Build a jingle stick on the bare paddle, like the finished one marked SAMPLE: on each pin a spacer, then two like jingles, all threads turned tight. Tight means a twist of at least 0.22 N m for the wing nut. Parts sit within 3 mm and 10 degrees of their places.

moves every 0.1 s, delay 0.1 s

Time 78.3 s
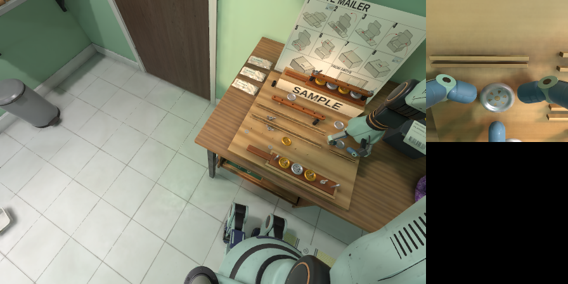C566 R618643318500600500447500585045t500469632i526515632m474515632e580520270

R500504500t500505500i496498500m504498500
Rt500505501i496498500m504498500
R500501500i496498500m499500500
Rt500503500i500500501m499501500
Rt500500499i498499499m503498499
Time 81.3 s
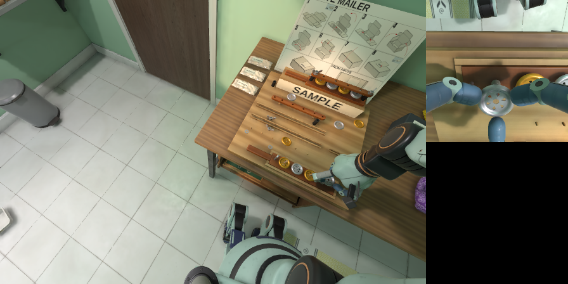C566 R591633283500600500447500585032t500475632i521511632m479512632e559502241

R500506500
R500506500
R500506500t500503498m502497499
R500505500
R500505500
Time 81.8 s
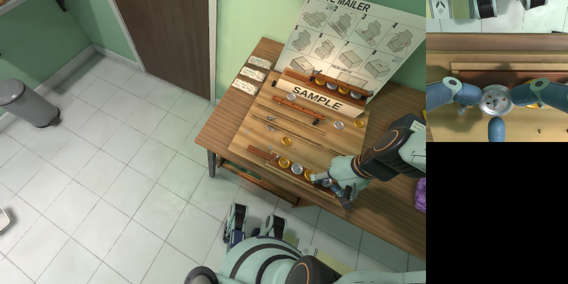C566 R591637283500600500447500585032t500475632i521511632m479511632e560503243

R500505500
R500505500t500502499i498498499m502499499
R500504500t500501500i499499500m501500500
Rt500499500i501501500m499501500
Rt500496500i503502500m497502500
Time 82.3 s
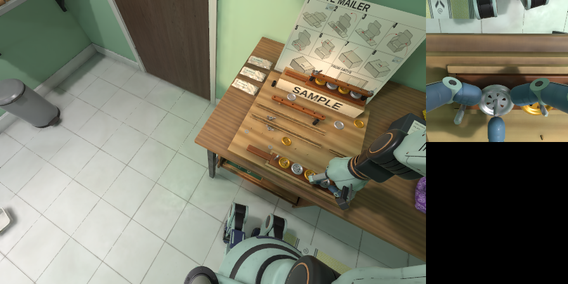C566 R591639283500600500447500585033t500475632i521511632m479511632e562504245

hold
Rt500498500i503502500m497502500
hold
R500498501
R500489501
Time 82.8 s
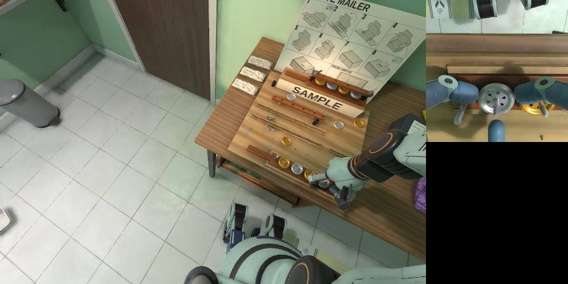C566 R591639283500600500447500585041t500471632i524514632m475514632e562504245

R502479502t500498500i502502500m498501500
R510472510500501500500
R519473520m499501500
R528484530500501500500
R533497536500502500500
